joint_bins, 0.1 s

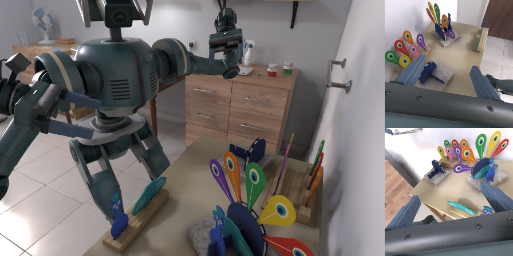R joints 14 46 38 136 -70 91 -3, 328 -246 284, 49 78 -38, 82 -56 -9, 110. L joints 35 71 17 137 -68 81 -6, 327 214 330, 53 -66 -54, -84 -49 -23, 81. Torso joints 269. Base. Camera 797 -423 506, -61 63 -47, 71 70 1

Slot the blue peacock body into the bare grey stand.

129 129 128 128 128 128 129 255 148 120 95 130 113 122 135 96 127 128 128 128
